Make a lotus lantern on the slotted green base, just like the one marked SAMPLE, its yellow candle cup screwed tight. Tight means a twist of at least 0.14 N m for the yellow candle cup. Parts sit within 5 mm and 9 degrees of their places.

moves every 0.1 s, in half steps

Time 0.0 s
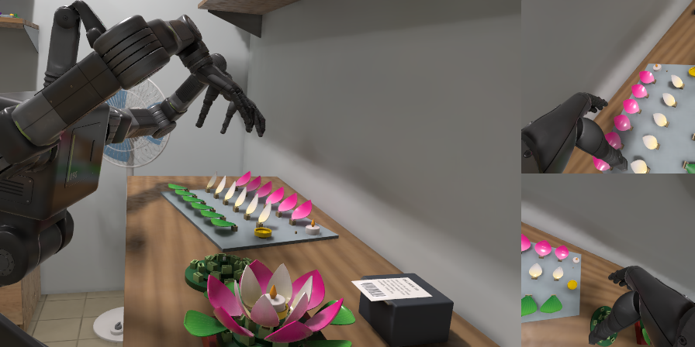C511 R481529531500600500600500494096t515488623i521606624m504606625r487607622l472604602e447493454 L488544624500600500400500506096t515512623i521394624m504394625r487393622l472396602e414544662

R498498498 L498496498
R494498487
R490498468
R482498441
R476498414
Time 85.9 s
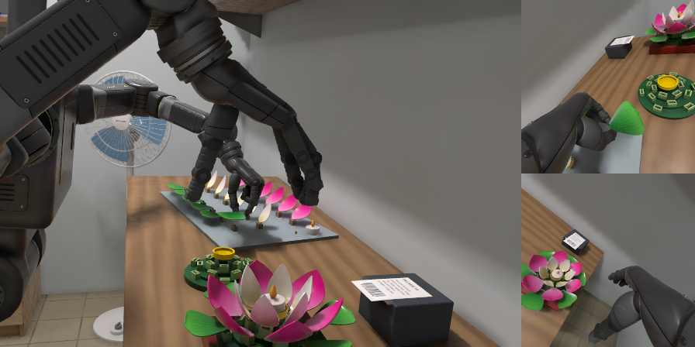C511 R501529374500600500597500526096t515488623i521606624m504606625r487607622l472604602e428529332 L494583530491597477408501538001t515464624i516442624m507455563r490457556l478458551e415521597

L506500446500448500500e530520490
L508500443500440500500e545538482
L513498439500436498500e565536469
L514500431500428498500e595528445
L513500423500420498500e619524420
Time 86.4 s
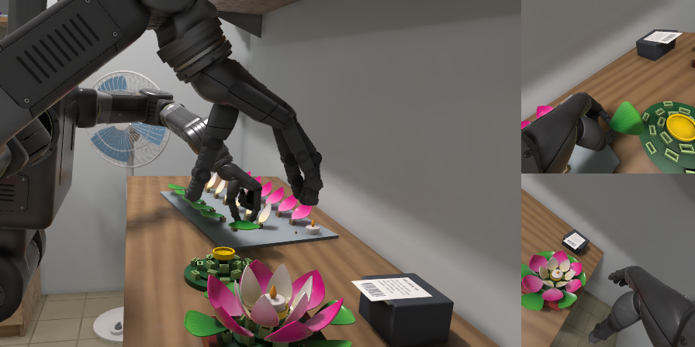C511 R501529374500600500597500526096t515488623i521606624m504606625r487607622l472604602e428529332 L497583514504597476401501486001t515464624i516442624m507455563r490457556l478458551e430527590

L514500415503416496500e635524388
L515504411502414498500e635526360
L516506405502414500500e623524336
L516512403504416503500e602512323
L513524407504422503500e574530327
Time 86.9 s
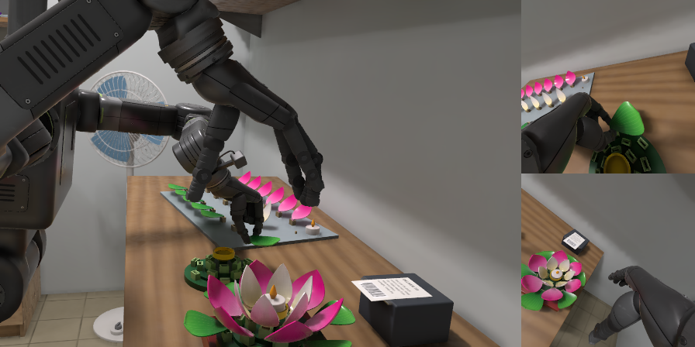C511 R501529374500600500597500525096t515488623i521606624m504606625r487607622l472604602e428529332 L501584491520597487437502422001t515464624i516442624m507455563r490457556l478458551e460533554

L512538417504432501500t503488496e545542345
L506538446502456500500e519532400
L501526478e507514454
L498512500
hold
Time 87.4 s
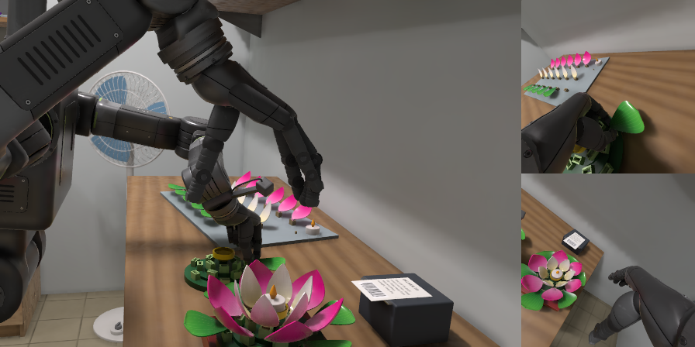C511 R501529374500600500597500526096t515488623i521606624m504606625r487607622l472604602e428529332 L503592479523597496466504406001t516464624i516442624m507455563r490457556l478458551e466539532

hold
hold
hold
hold
hold
hold
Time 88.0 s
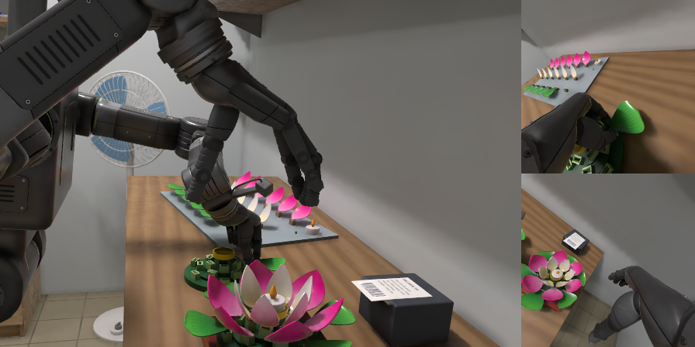C511 R501529374500600500597500525096t515488623i521606624m504606625r487607622l472604602e428529332 L503592479523597495466503406001t516464624i516442624m507455563r490457556l478458551e466539532

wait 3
L500500502500502500500
L497502504498506500500
L497502504498510500500
L498504502
L500504500
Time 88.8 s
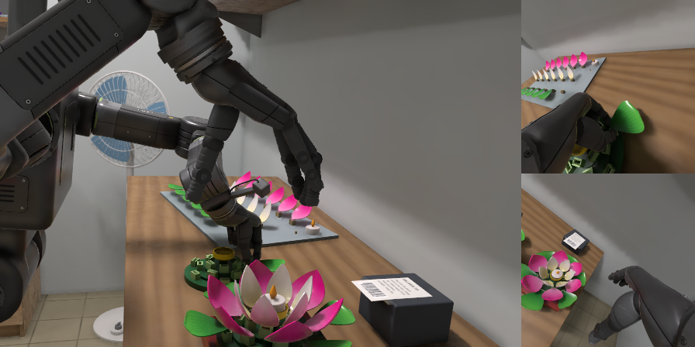C511 R501529374500600500597500526096t515488623i521606624m504606625r487607622l472604602e428529332 L503593479522597494462503408001t516464624i516442624m507455563r490457556l478458551e465539534

L500506500
L500504502
L498504502
L498504502
L496504501
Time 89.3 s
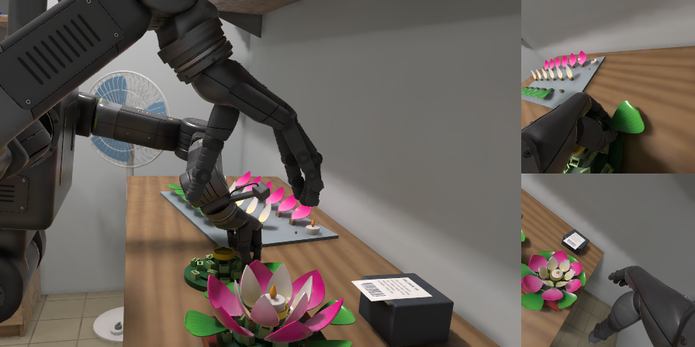C511 R501529374500600500597500525096t515488623i521606624m504606625r487607622l472604602e428529332 L503595479522597494462503408001t516464624i516442624m507455563r490457556l478458551e465540534

L495502503
L495504503
Lt500488496i501510497
L498502502
hold
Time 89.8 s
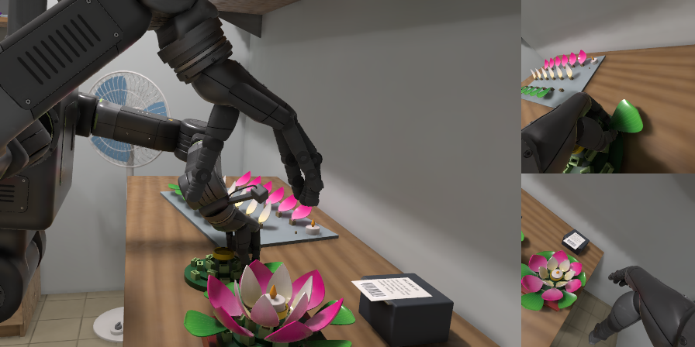C511 R501529374500600500597500526096t515488623i521606624m504606625r487607622l472604602e428529332 L503595479522597494462503408000t516464624i516442625m507455563r490457556l478458551e465541534

hold
Lt500492498i501507498
Lt500498500i500502500
Lt500501500i500499500
Lt500501500i500499500
Lt500502500i500498500
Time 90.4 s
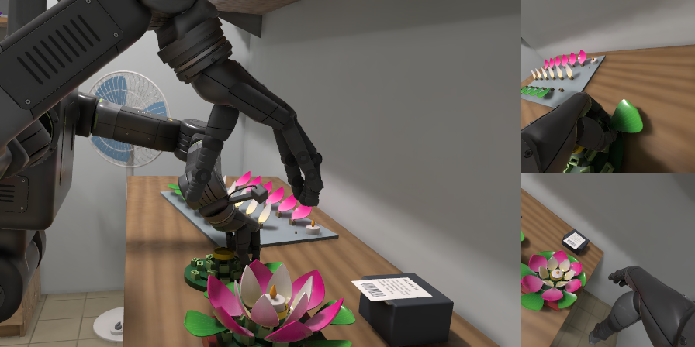C511 R501529374500600500597500526096t515488623i521606624m504606625r487607622l472604602e428529332 L502596479522597494462503408003t516466624i516441625m507455563r490457556l478458551e465541534

Lt500503500i500497500
Lt500504500i500496500
Li499496500
Li499498500m500500501
Lm500500502r500501502l500500503
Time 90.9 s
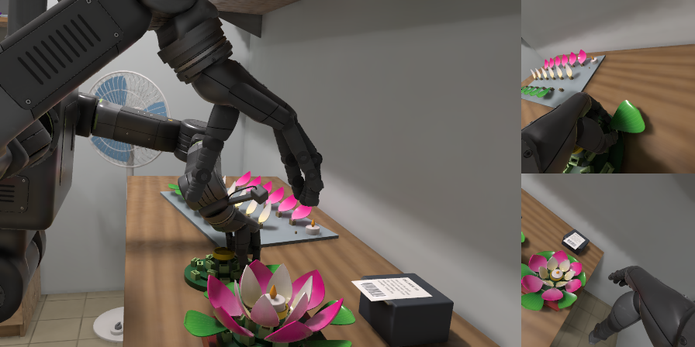C511 R501529374500600500597500526096t515488623i521606624m504606625r487607622l472604602e428529332 L502596479522597494462503408009t516470624i515436625m507455563r490457556l478458551e465541534

L498496502t499501500i500499500m500501507r500502506l501502505
L498488502t499502500m500501505r500501504l501503506
L495480503m500502505r500503504l500501503
L495476503m500501504r500502504l500500502e504476499
L498478498l500500502e505472493
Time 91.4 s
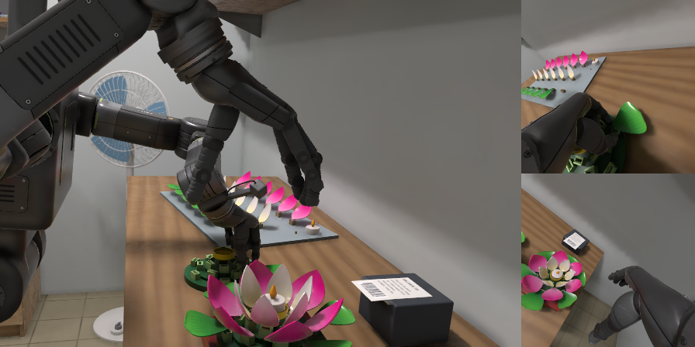C511 R501529374500600500597500526096t515488623i521606624m504606625r487607622l472604602e428529332 L502593479522597494462503408010t515472624i515435625m507458570r490461562l478460557e465539535

L497486479e506486475
L494498469m500499502r500499501e505500466
L495508479r500499501l501500501
L497512495r500499501
L495512503m499499501
